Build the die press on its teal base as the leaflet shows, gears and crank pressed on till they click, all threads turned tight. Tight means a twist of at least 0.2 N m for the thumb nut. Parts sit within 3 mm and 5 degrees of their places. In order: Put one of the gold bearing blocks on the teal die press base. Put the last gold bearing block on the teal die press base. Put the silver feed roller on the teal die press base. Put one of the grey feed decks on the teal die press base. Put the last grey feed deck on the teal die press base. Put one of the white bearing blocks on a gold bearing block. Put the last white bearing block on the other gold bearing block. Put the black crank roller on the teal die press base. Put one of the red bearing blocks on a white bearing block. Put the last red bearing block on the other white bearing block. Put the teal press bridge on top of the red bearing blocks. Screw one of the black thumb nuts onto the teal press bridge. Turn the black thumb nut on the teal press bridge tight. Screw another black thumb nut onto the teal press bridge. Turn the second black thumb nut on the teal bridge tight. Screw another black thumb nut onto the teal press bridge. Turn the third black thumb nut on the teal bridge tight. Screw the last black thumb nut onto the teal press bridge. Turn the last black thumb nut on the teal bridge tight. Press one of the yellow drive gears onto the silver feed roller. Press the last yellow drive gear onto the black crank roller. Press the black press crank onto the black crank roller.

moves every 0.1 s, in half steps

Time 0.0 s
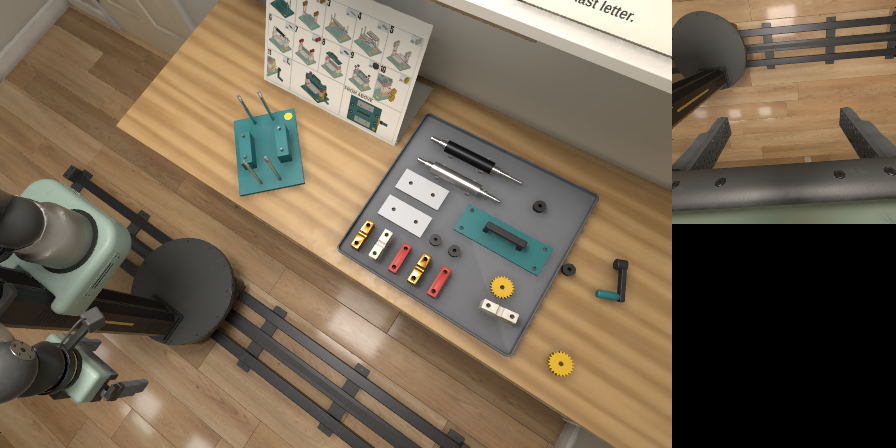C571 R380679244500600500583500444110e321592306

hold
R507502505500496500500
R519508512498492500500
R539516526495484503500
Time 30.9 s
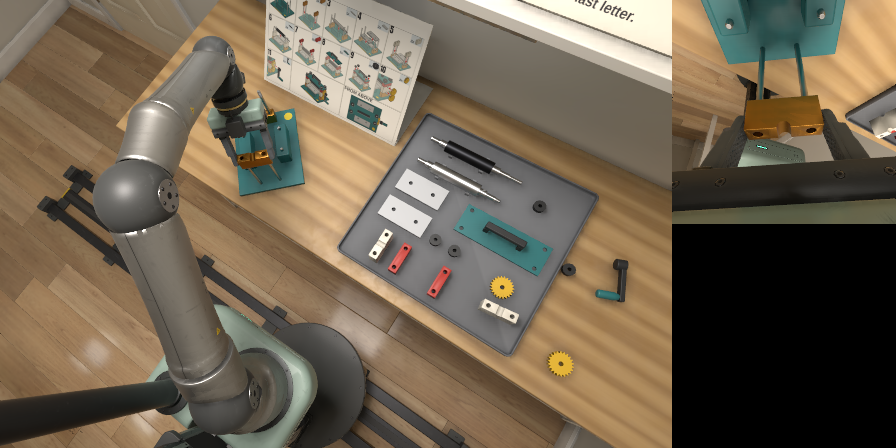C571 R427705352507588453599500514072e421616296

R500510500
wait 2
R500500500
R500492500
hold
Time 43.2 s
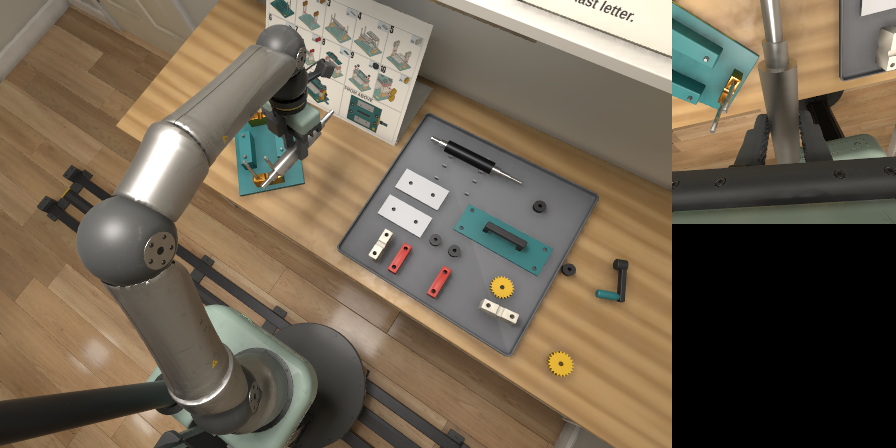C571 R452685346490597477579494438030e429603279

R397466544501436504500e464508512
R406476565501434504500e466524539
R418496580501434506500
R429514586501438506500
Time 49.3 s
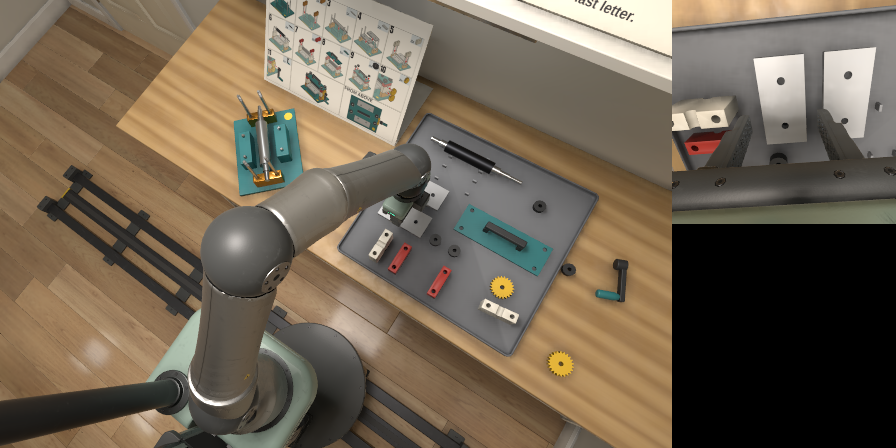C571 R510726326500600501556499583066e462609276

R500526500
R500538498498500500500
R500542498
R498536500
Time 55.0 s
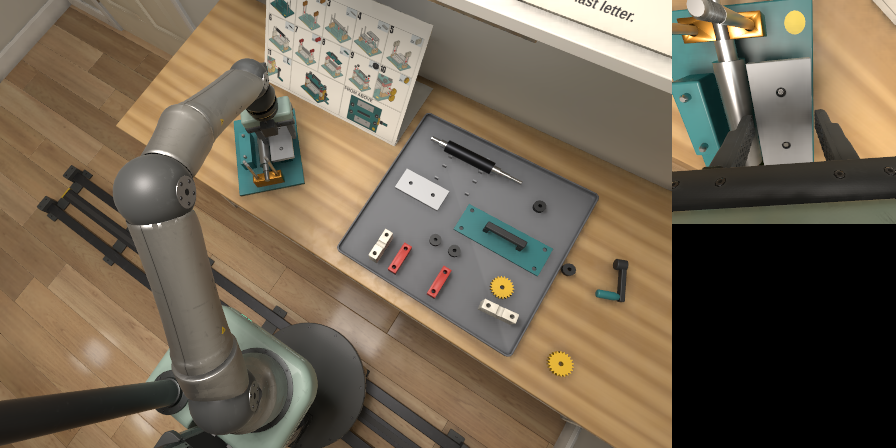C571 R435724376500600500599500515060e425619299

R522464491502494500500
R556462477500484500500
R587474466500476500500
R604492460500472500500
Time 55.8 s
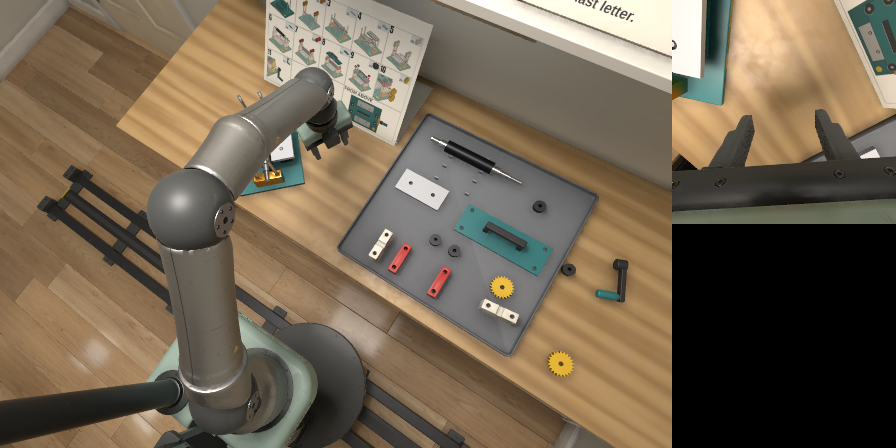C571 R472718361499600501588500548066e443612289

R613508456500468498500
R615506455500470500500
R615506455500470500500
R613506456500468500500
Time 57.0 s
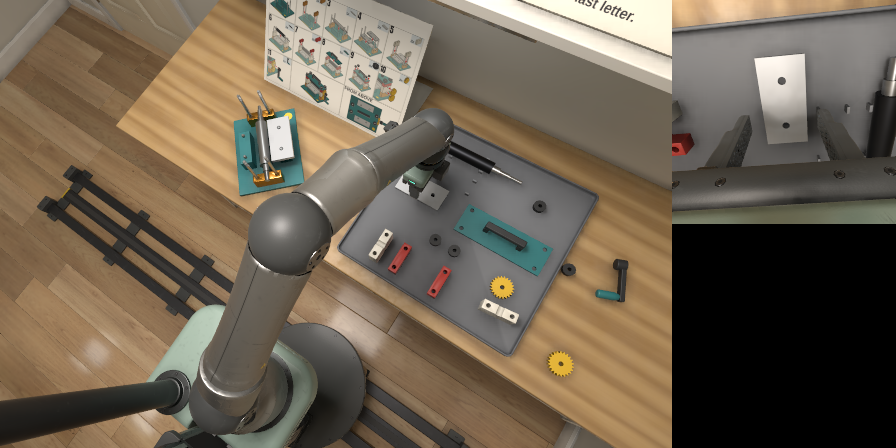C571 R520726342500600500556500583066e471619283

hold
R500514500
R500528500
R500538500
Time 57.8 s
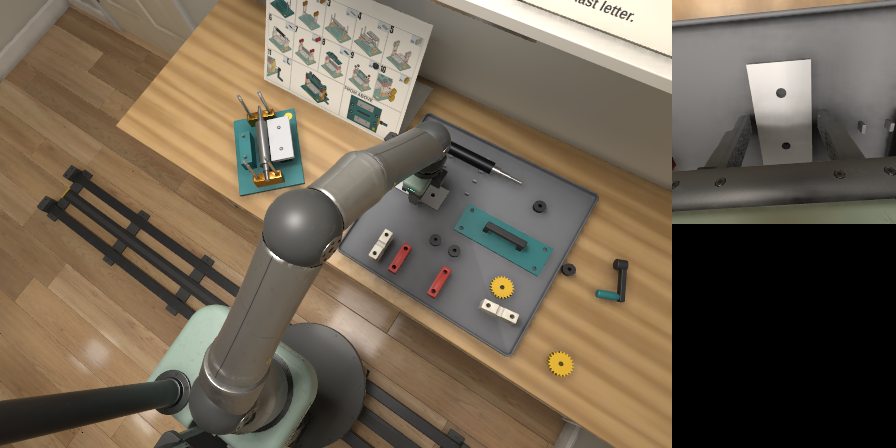C571 R520737342500600500556500583066e474624286

hold
hold
hold
R500500500500500500477
hold
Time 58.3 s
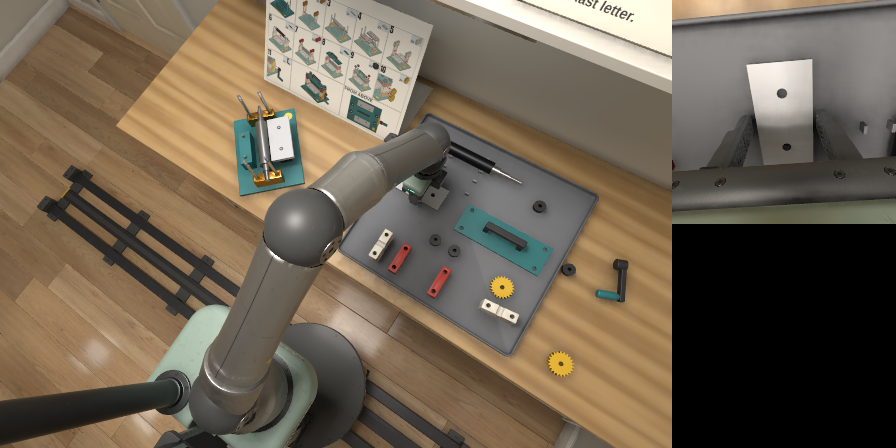C571 R520737342500600500556500583055e474624286

hold
hold
R500492500
R498476500
R487452505500504498500
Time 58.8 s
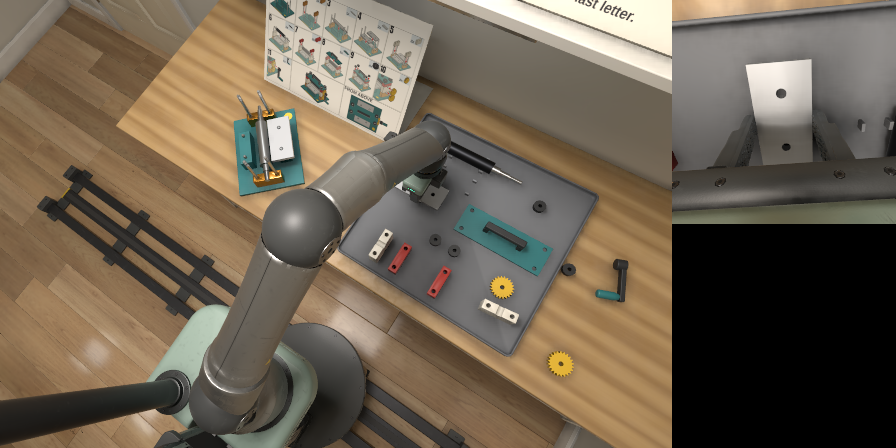C571 R520735341500600500556500583055e473623286

R465430510500508500500e457462489
R442420515500512500500
R423420522500518500500
R411424524500520500500
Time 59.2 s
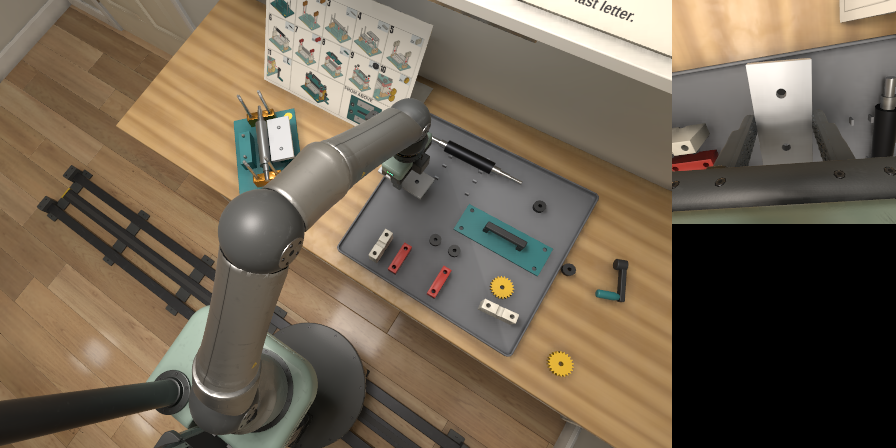C571 R508719345501600500564499577055e462613282

R407426525498520500500
R407428525498520500500
R410428527500520502500
R407430525500520502500
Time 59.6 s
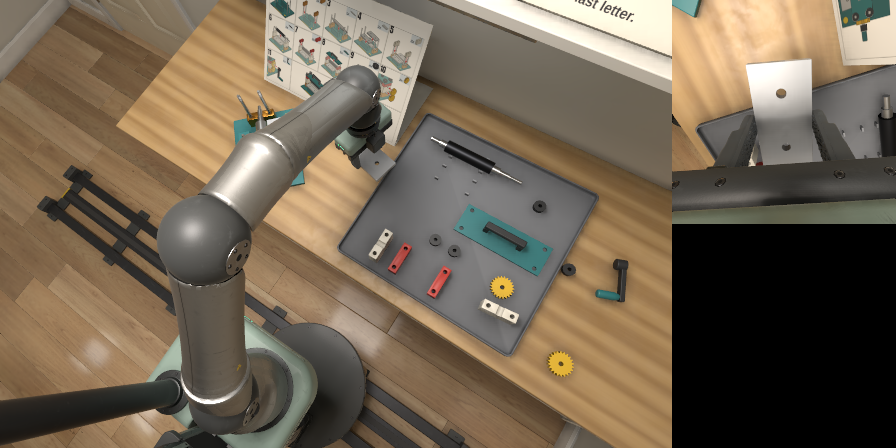C571 R488702351500600500575499566055e449606278

R403434526500520500500
R398444530500522500500
R394454530500522502500
R392464531500524502500
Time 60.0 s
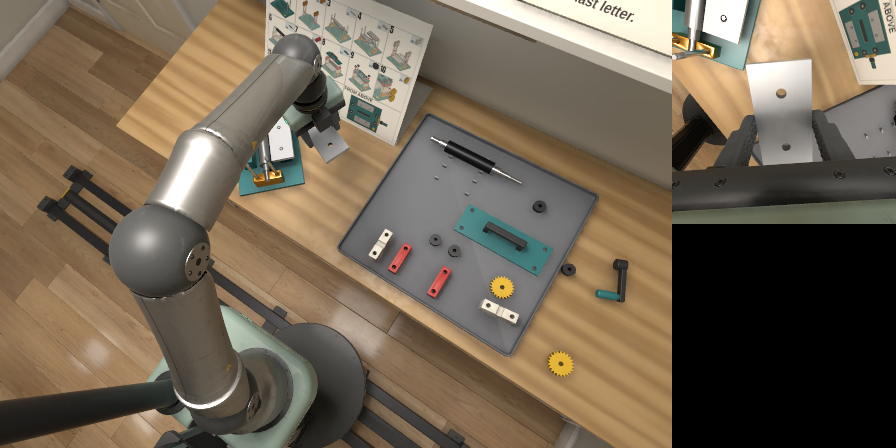C571 R465690357500600500585500553055e439602275

R388474532500524500500
R386486530500524500500
R384496533500526500500
R388508532500524500500
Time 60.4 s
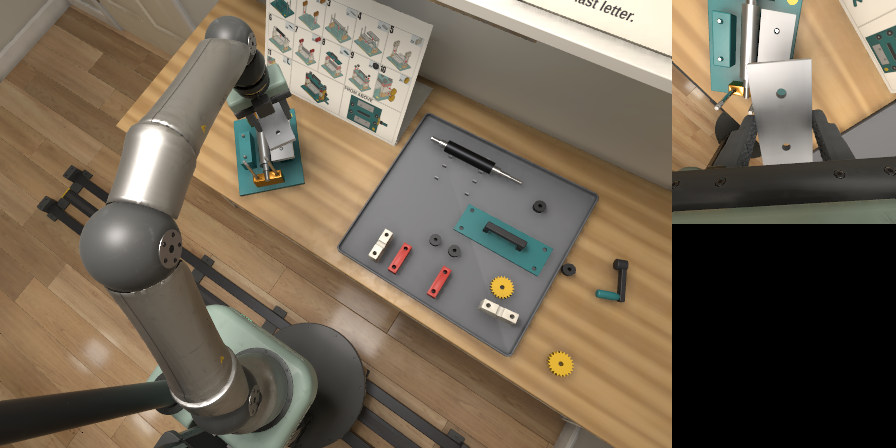C571 R440686364501600500594499535055e430603278

R394524528500522502500
R405542526500522502500
R419560523500518500500
R439574518500512500500e465526535
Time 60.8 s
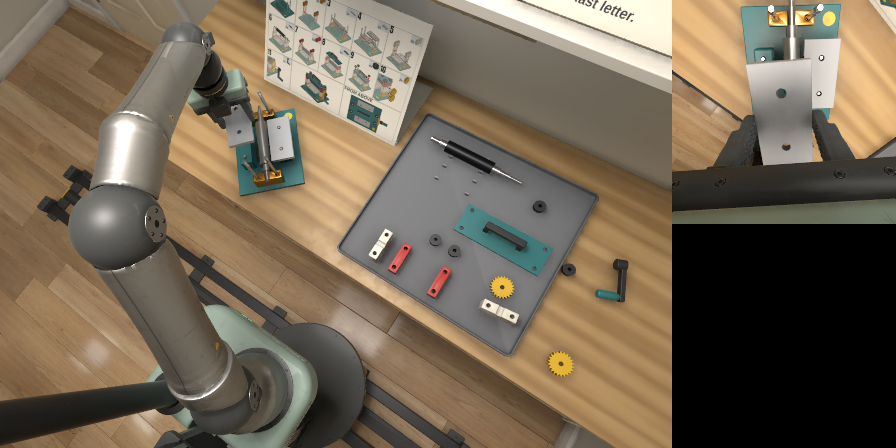C571 R418695370500600500598500520055e422607285

R460582511500508500500
R475586506502506502500
R488588503
R496574501500502500500
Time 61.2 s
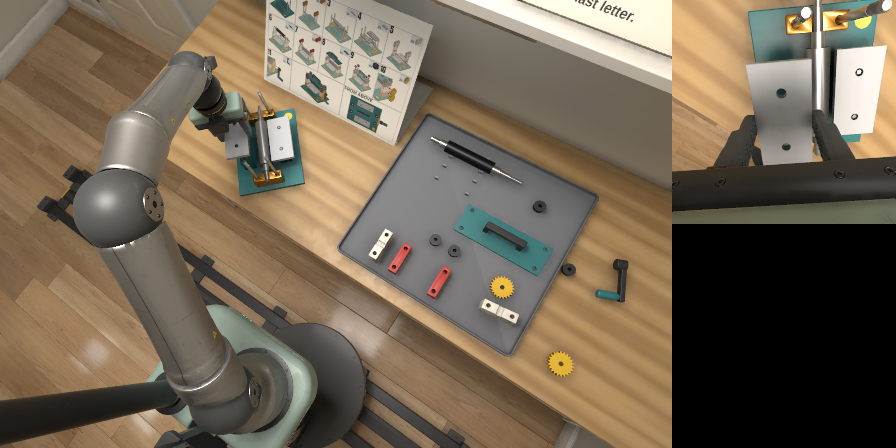C571 R412714372500600501599500515055e418613292

R500554502
R500530500
hold
R500500500
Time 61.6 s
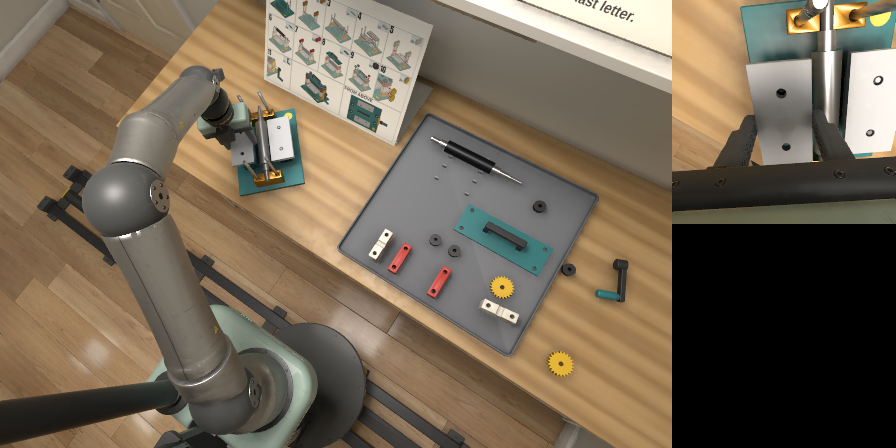C571 R412722372500600500599500514055e418616295

hold
hold
R502506500500498500500
R502512500
R500514500
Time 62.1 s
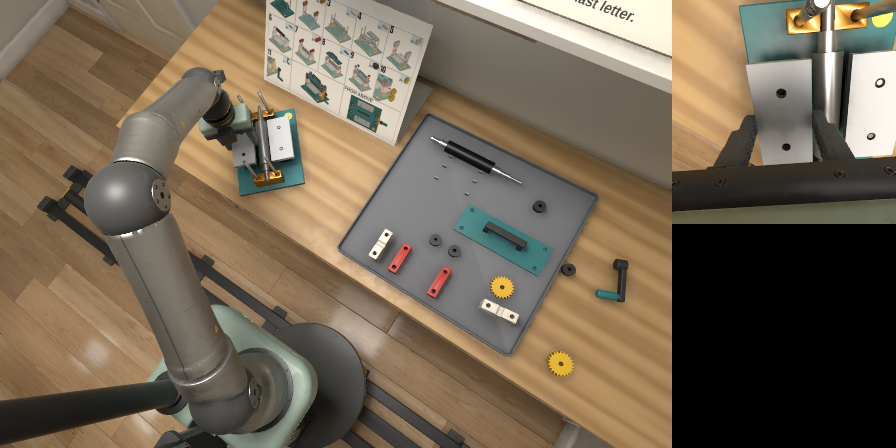C571 R412724372500600500599500515055e418616296

R500512500
R500508500
hold
hold
R500500500500500500510
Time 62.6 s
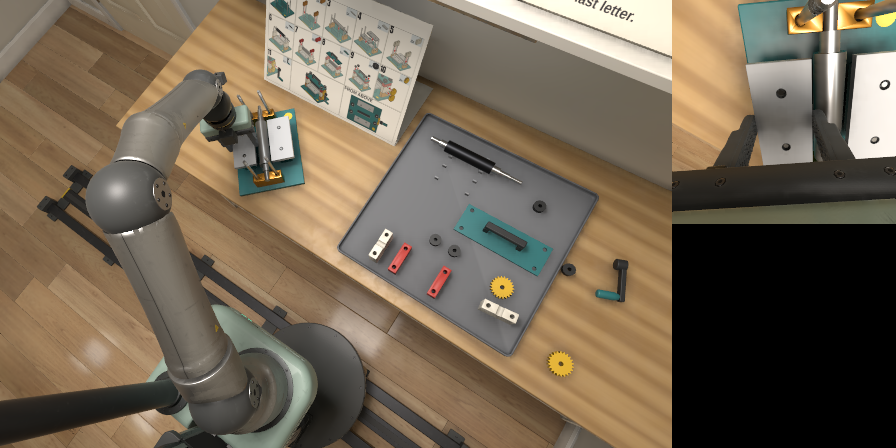C571 R412725372500600500599500515055e418617296

R500500500500500500505
hold
hold
R500498500
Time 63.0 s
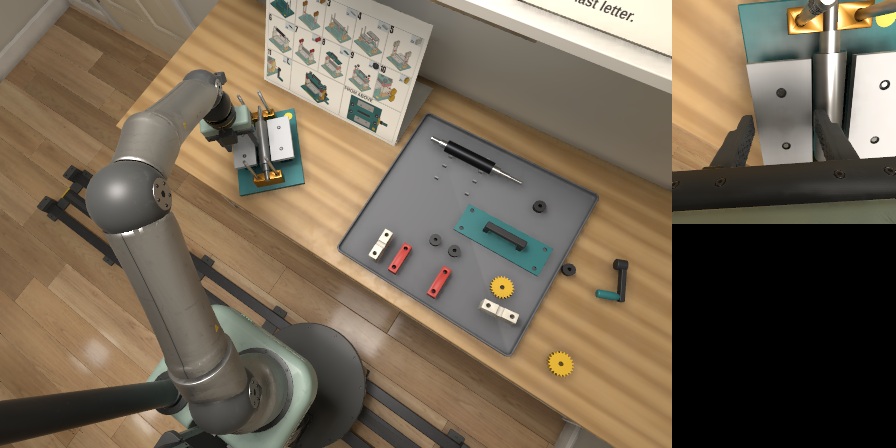C571 R412725372500600500599500515060e418617296

R500482500
R502462500
R508434492498498500500
R519414485498494500500
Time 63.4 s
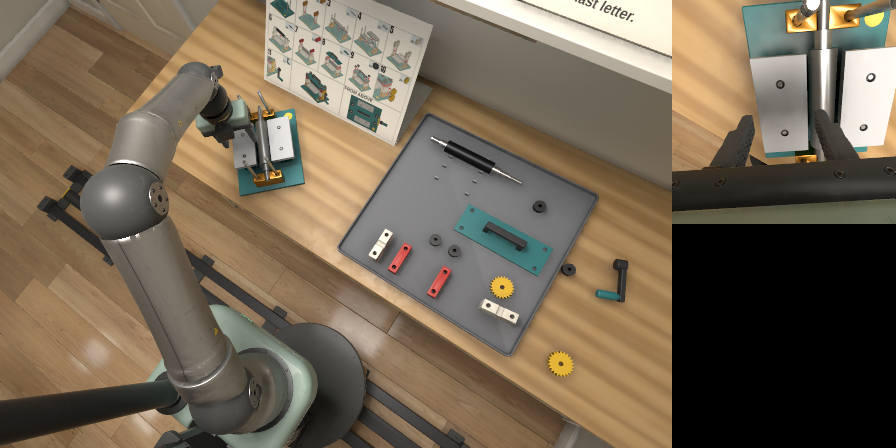C571 R413717372500600500599500516060e419614293

R538410469494488499500
R557420452489484496500
R576438437487478497500
R590456426485474495500
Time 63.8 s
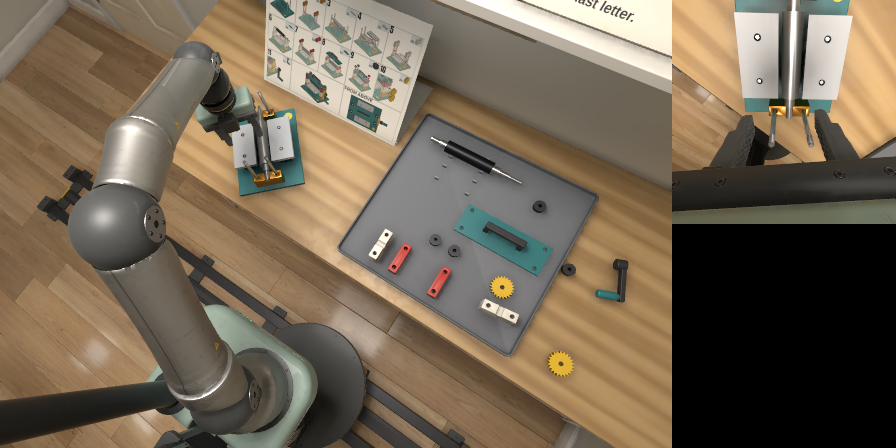C571 R425699362502600494596500528060e424605282

R597470422482472494500
R601480421482472492528
R602490419484472491500
R602502419484472491500
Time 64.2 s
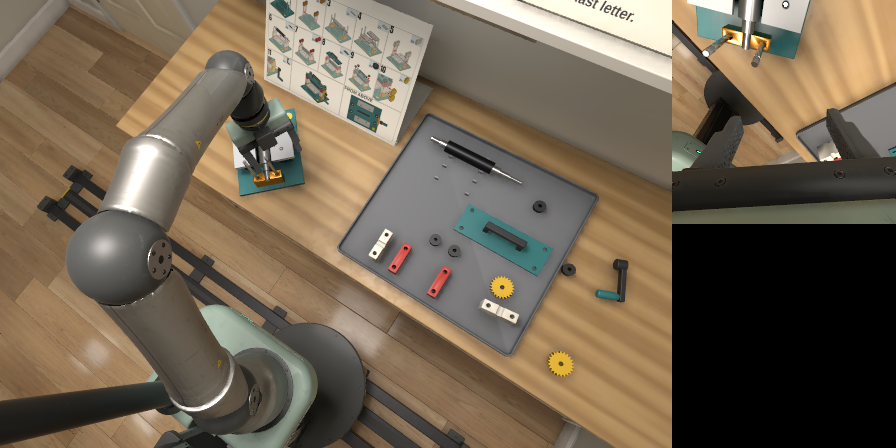C571 R447694344510598483588500548088e430600272

R601516421486472491500
R601526423485472489500
R598538424485472489500
R594548427487474489500
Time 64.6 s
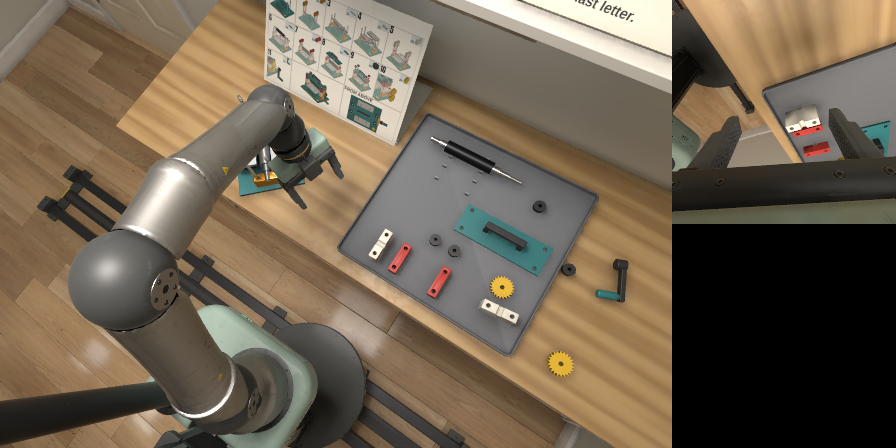C571 R469700326521595475575500566088e435597267

R595552429489474488500e510500500
R593552431491474488500
R586554435491476488500
R575556444491480490500
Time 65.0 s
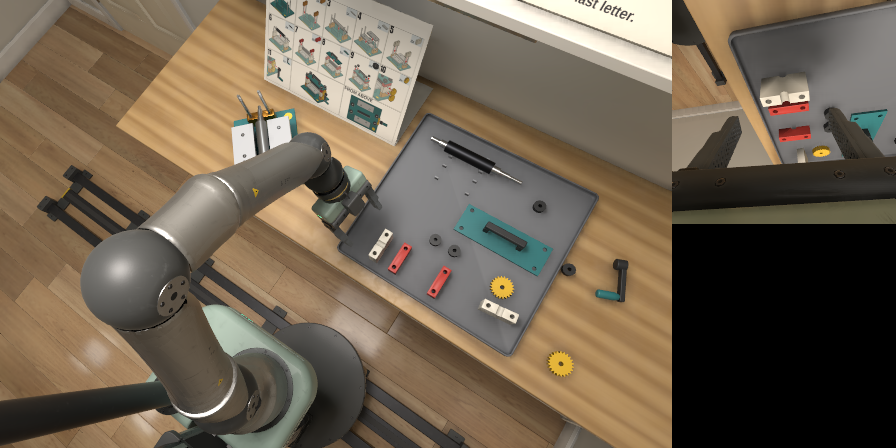C571 R489711311534590474561500579088e438598267

R548550466496488493500
R520540487499494496500
R505522497
hold
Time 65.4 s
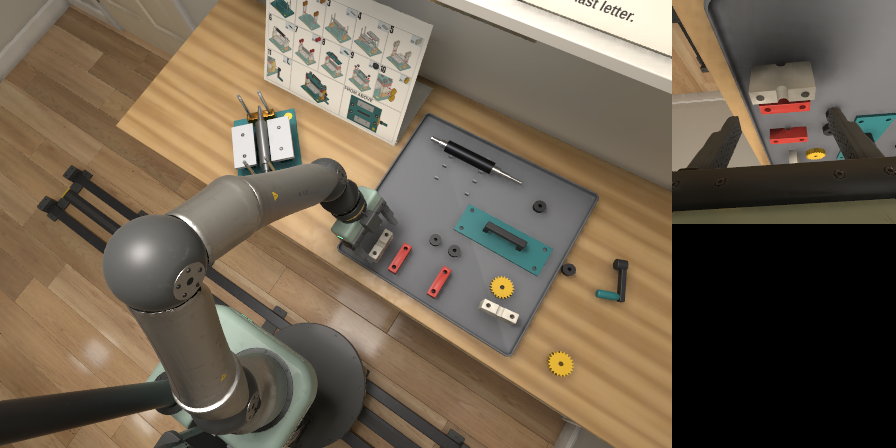C571 R496720306539588474556500583088e440600272

hold
R498512500
R498526500
R500536500
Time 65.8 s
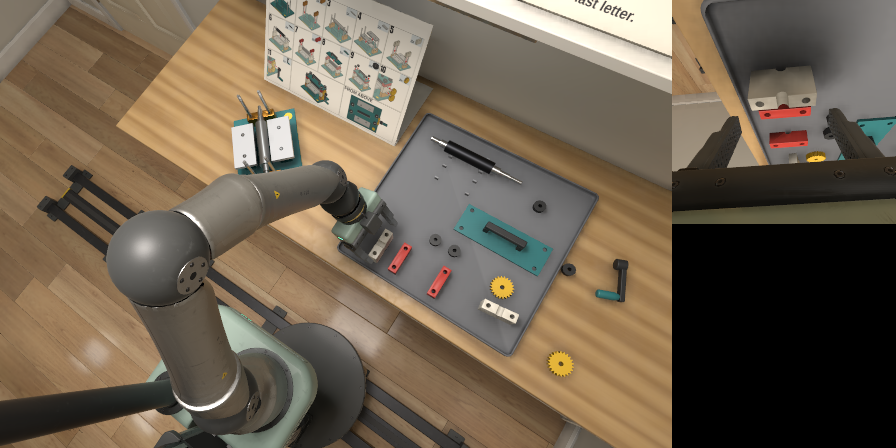C571 R496723306539588474556500583088e441601274

R500540500
R500536500
R500528500
R500516500
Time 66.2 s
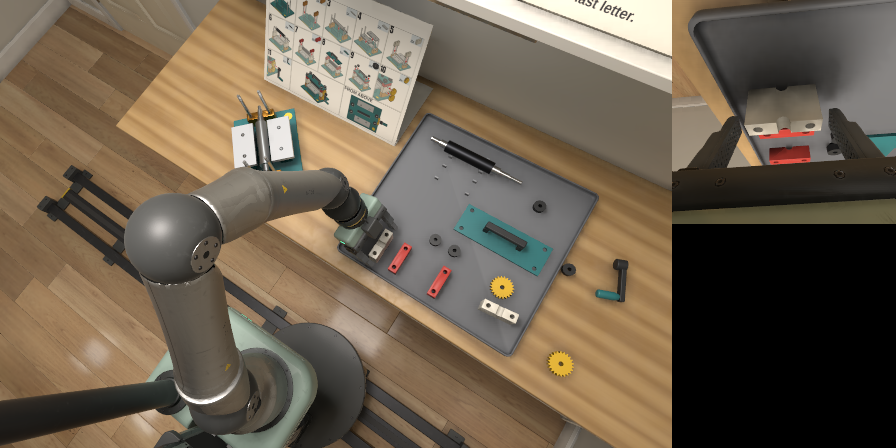C571 R496731306539588474556500583088e442605280

R500504500
hold
hold
R500500500500500500471
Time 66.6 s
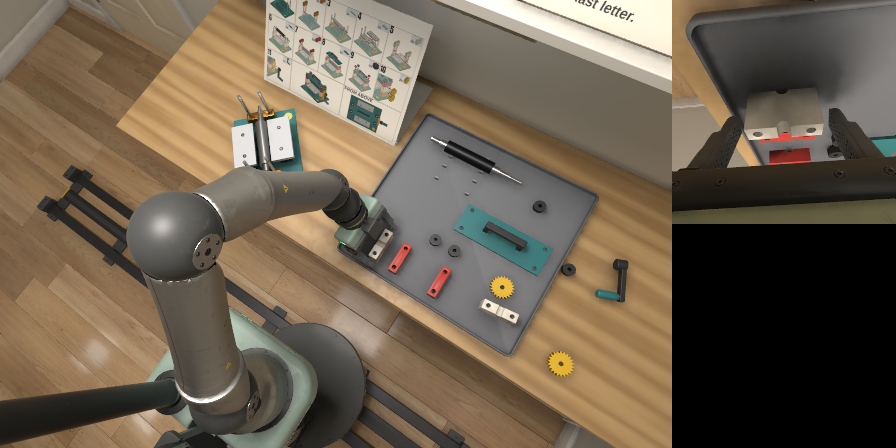C571 R496731306539588474556500583088e442605280

hold
hold
hold
R500496500
R498482500
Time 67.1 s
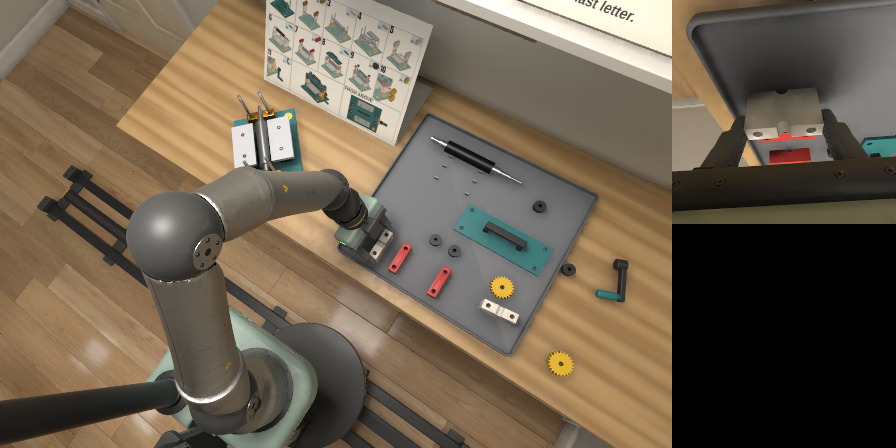C571 R496731306539588474556500583071e442605280

R493466504500502500500
R471446519500510500500
R448434534500518500500
R425438548500526500500
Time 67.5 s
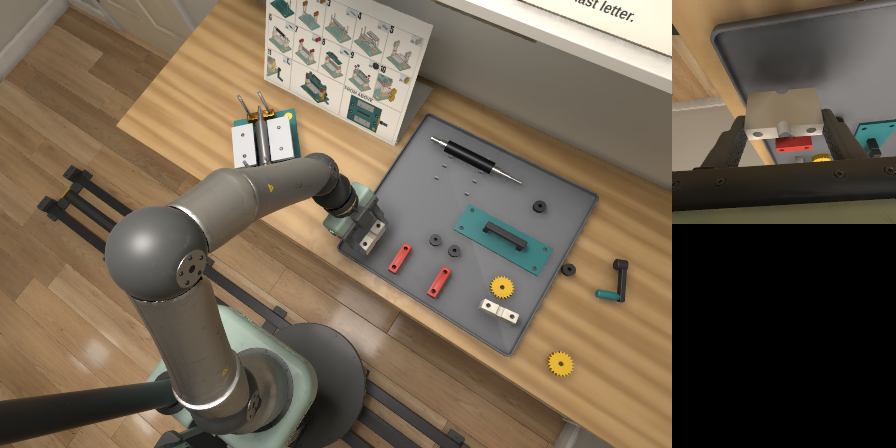C571 R490720310537589472562499578071e439601274

R413446557498532500500
R406450563498532500500
R404452563500532500500
R403452561500534500500
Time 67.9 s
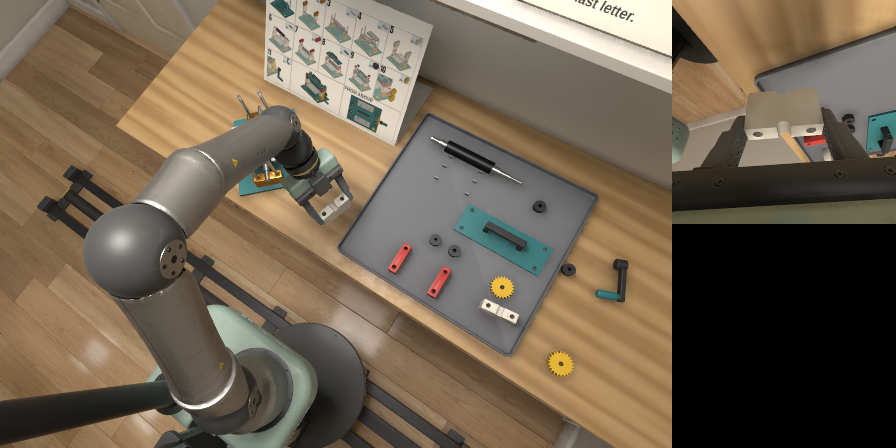C571 R469708323529588463579499561071e433601276

R406452563498534500500
R406452563500532500500
R406452563500532500500e470520531
R404450563500532500500e469524536
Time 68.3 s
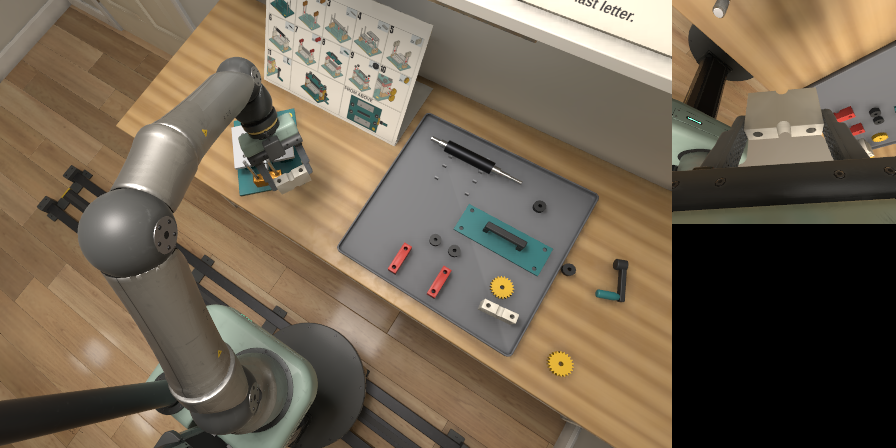C571 R448697337519588457592499539071e427605282

R406456563500532500500e474528539
R414478557500530502500e477532542
R427502548500526502500
R455524529500516500500
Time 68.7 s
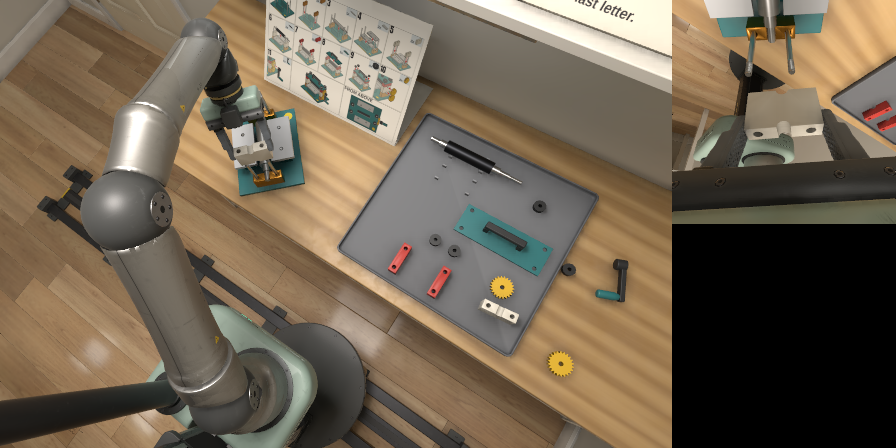C571 R429691350508588454598500517071e422612291

R484532510500506500500
R500522502
hold
hold
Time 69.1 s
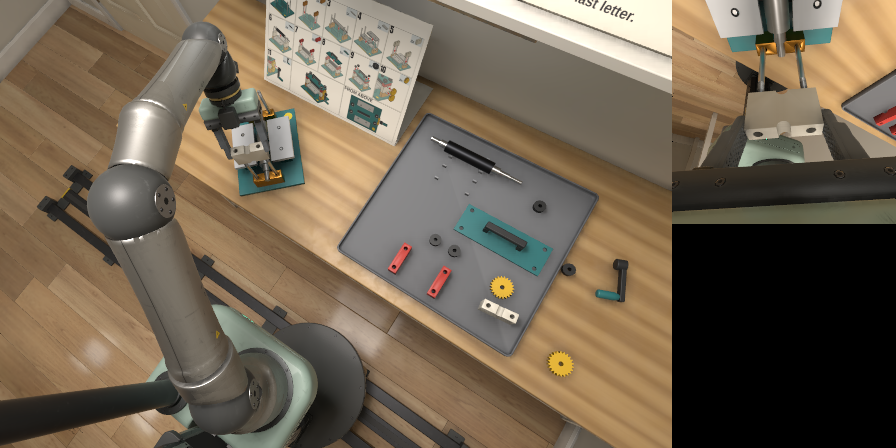C571 R427696352507588454599500515071e421614294

hold
R500508498
R500516498
R500522500
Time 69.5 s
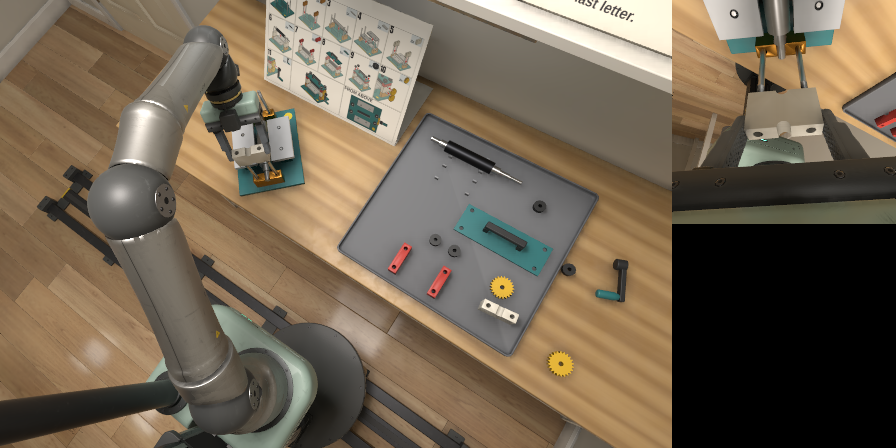C571 R427698351507588454599500515071e421614294

R500524500
R500522500
R500518500
R500512500
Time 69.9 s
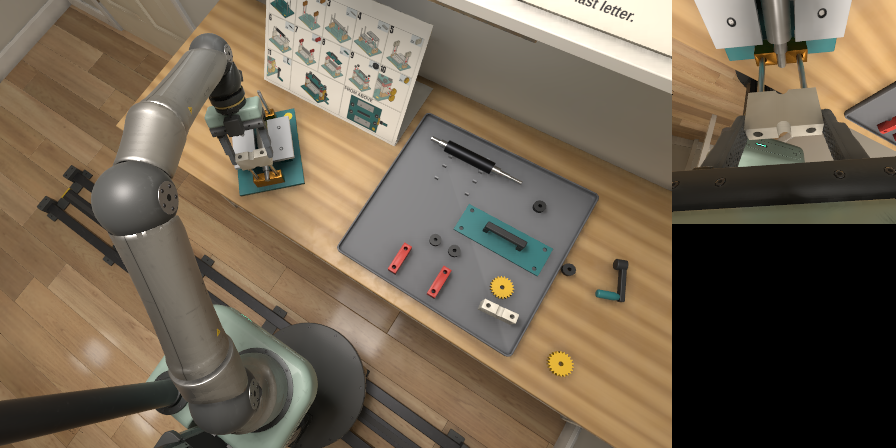C571 R427703351507588454599500515071e421616295

hold
hold
hold
R500518500
R500540500
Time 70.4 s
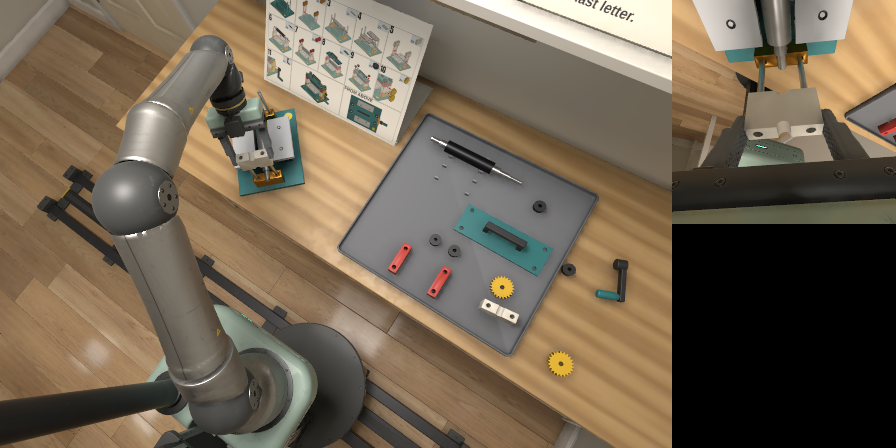C571 R427705351507588454599500515071e421616296

R500560500
R500568498
R500556500
R500536500
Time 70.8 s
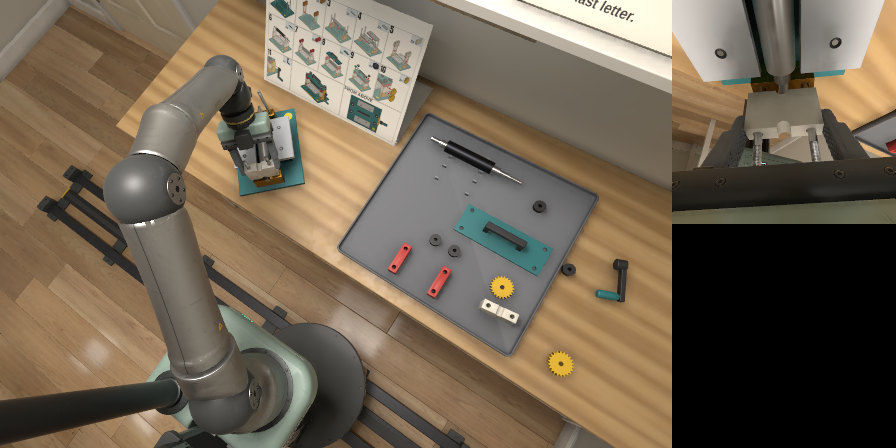C571 R427718351507588454599500515071e421621300

R500516500
R500504500
R500500500
hold
R500500500500500500515
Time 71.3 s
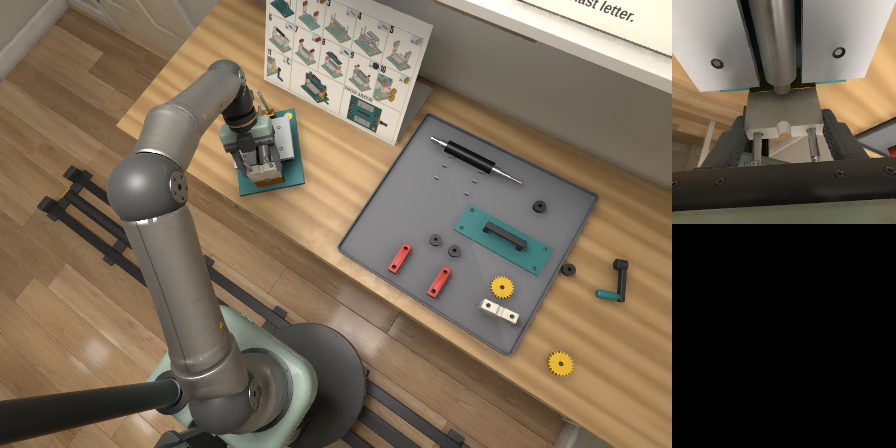C571 R427720351507588454599500515071e421622301

hold
hold
hold
R500498500
R500484500
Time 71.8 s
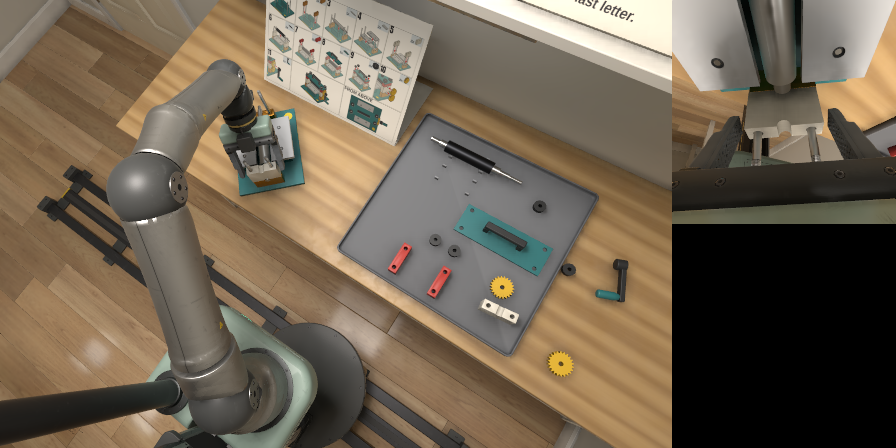C571 R427720351507588454599500515086e421622301

R500464500
R500438498
R500418498
R503406495
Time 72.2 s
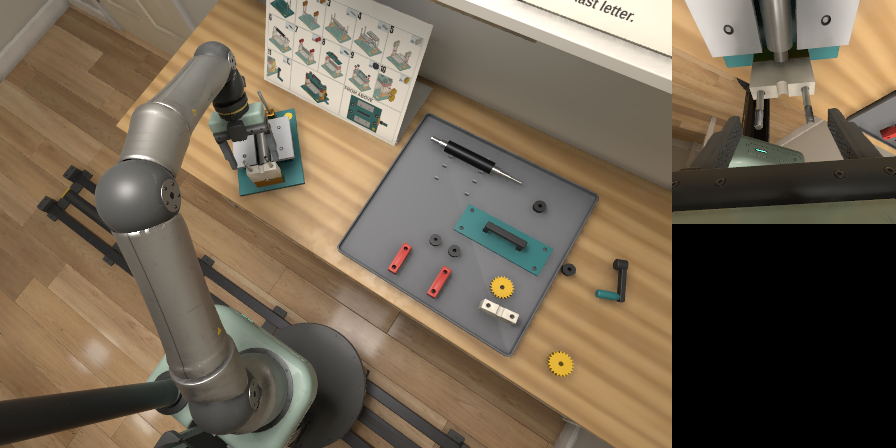C571 R427705351507589454599500515086e421617296

R508406488500502500500
R516408470502504502500
R524414453504506501500
R536430434506508501500
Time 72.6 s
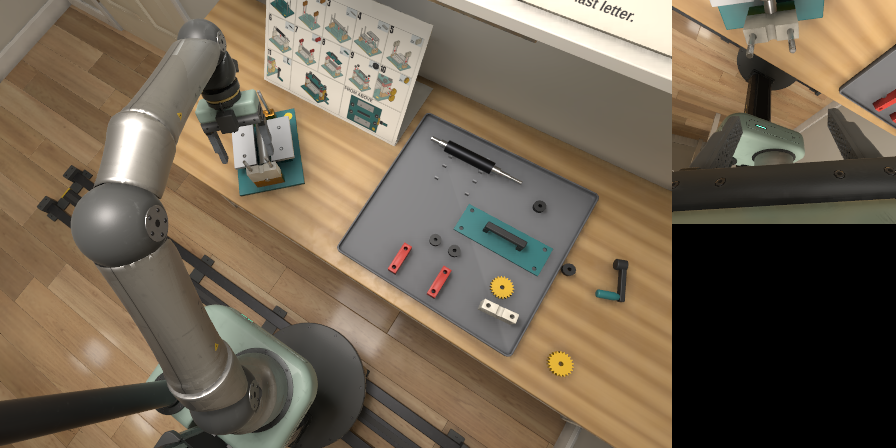C571 R431685343505590457599500511086e424607284

R545450418506510501500
R552470406506512501500
R558486403508512500500
R564498403508512500500
